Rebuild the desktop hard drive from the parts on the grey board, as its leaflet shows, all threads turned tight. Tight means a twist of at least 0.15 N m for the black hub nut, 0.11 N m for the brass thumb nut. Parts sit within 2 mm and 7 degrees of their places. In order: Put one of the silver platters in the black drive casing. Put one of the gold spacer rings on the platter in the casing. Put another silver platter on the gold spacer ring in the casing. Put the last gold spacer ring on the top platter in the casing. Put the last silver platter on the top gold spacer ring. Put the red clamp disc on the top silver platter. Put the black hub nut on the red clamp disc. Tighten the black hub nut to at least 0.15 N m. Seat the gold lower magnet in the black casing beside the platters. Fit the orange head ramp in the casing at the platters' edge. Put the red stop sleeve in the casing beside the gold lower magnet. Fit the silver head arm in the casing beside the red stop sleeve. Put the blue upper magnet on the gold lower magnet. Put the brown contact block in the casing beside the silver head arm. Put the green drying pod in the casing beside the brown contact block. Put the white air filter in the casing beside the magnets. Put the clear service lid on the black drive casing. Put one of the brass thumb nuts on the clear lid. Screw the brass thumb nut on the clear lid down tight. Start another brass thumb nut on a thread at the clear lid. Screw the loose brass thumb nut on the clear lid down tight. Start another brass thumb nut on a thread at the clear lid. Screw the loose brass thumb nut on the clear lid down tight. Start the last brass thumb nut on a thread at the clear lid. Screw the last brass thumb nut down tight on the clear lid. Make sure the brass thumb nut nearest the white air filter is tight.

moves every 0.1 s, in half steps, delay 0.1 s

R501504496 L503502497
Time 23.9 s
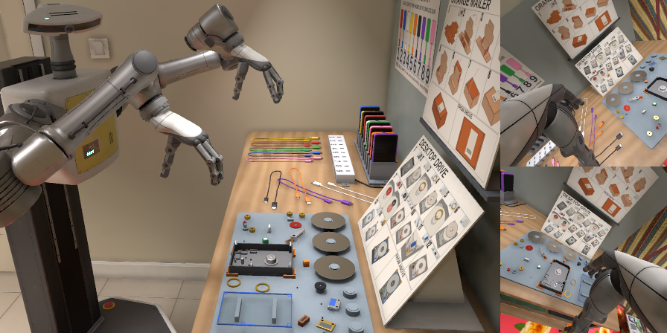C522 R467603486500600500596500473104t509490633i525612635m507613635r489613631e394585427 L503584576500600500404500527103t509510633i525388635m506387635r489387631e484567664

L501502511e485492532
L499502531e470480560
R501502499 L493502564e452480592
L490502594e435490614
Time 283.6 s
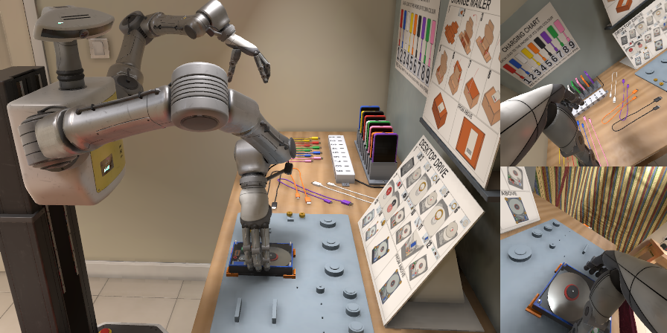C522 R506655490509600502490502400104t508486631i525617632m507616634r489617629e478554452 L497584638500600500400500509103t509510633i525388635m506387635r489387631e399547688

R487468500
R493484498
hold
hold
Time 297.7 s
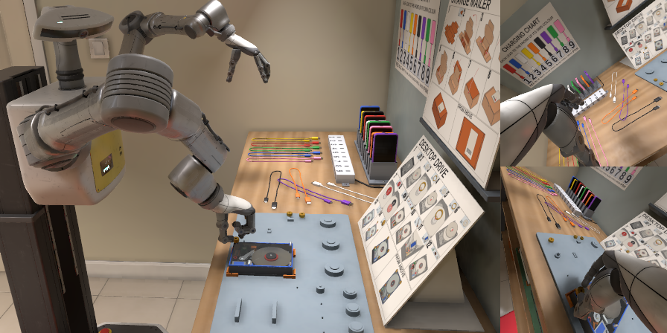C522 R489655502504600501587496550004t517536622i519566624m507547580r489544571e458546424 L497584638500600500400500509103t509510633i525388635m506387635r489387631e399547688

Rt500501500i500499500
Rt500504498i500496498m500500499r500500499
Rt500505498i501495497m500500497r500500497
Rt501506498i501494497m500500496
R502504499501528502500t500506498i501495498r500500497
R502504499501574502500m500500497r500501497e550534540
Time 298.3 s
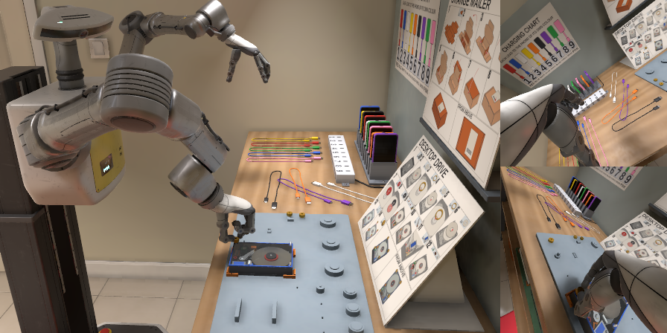C522 R489655502504600502587496550000t518538622i519563623m507547578r489544569e458546424 L497584638500600500400500509103t509510633i525388635m506387635r489387631e399547688

R499504498500610500500t500506498
R500504500499626498500t500506498m500500498e597550610
R501506502497628500500
R501506502497626500500t501507498m500500499r500500499e579550618
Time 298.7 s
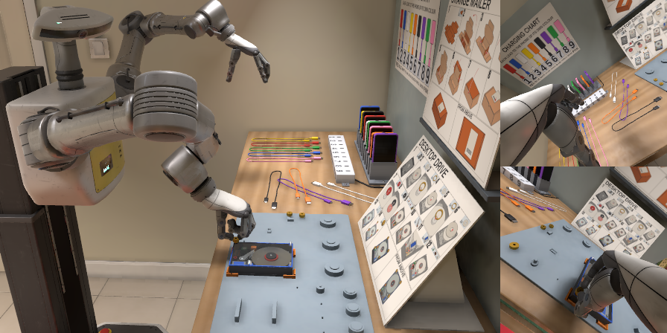C522 R489655502504600500600496497000t518538622i519562623m507547575r489545566e470554434 L496584638500600500400500509103t509510633i525388635m506387635r489387631e399547688

R503506500498628501500t501509497i501496498m500500498r500500498
R503506500498628501500e544532589
R503506500497626500500t501510497i501494498m500501497r500501498e532504586
R506506501497626500500t501511496i501493497r500501498e522504566
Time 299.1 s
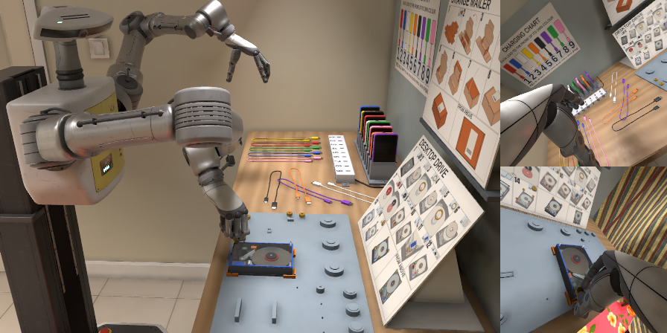C522 R488655502501600497551497414001t518538622i519562623m507547572r489545564e481564451 L496584639500600500400500509103t509510633i525388635m506387635r489387631e399547688

R507506500499628498500t501512496m500501497r500501498e514520532
R508506497500628500500t501512496i501492496r499501498e507516512
R508506497500626500500t501511496m500500498e502520493
R508506497500626500500t501512496r500500499e497530472
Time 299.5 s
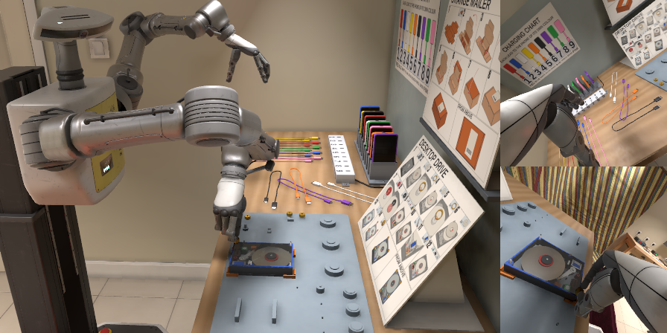C522 R488655503499600496475496403001t518538622i519562623m507548570r489546562e483566457 L496584639500600500400500509103t509510633i525388635m506387635r489387631e400547688

R508506497500628500500t501511496r500500499e488534447
R506506495500628500500
R505506494502628499500
R505506494502626499500
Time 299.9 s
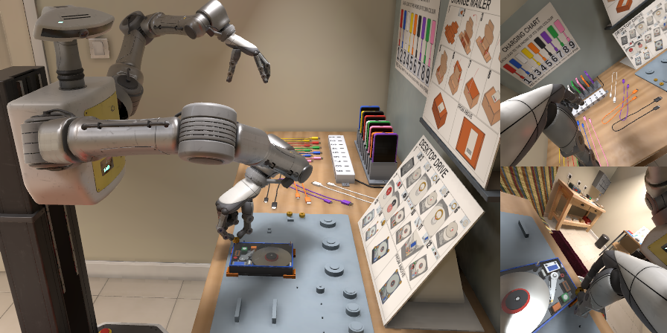C522 R488655503496600498409495459001t518538623i519562624m507548568r489546561e481572447 L497584639500600500400500509103t509510633i525388635m506387635r489387631e399546688

R504506492500626500500t501511496
R504506492501628502500t501511496
R504506492503628500500t501511496
R501506492502628499500t501511496
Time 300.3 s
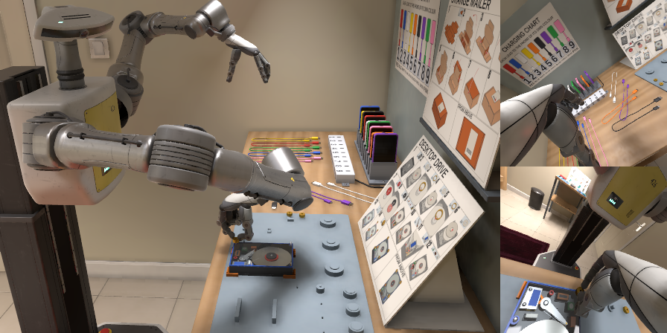C522 R489655503497600501416497555001t518538623i519562623m507548568r489546560e470575427 L497584639500600500400500509103t509510633i525388635m506387635r489387631e399546688

R501506492502628499500t501511496
R500506493503628500500t501511496e432448449
R500506493503618500500t501511496
R499506496503600500500t501511496
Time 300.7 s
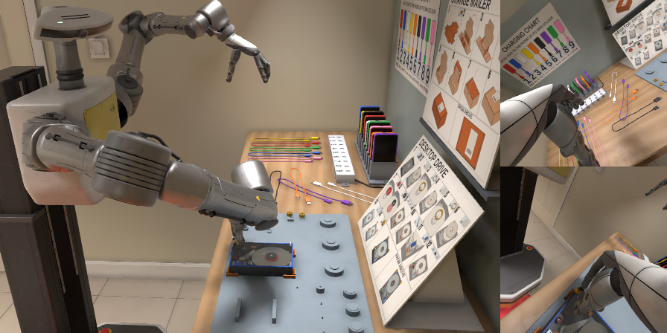C522 R489655503499600502480498598001t518539622i519563623m507548568r489546560e454570411 L496584638500600500400500509103t509510633i525388635m506387635r489387631e399546688

R497506500503588500500t501511496
R499506498503568500500t501511496
R500504497500536500500t501511496
Rt501511496
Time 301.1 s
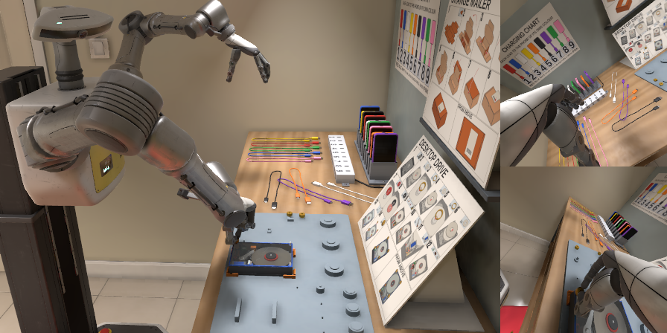C522 R489655502502600504551496586001t518538622i519562623m507548568r489546560e454548419 L497584638500600500400500509103t509510633i525388635m506387635r489387631e399547688

R502504496500502500500t501511496
Rt501511496
Rt501511496
Rt500506498i501495498
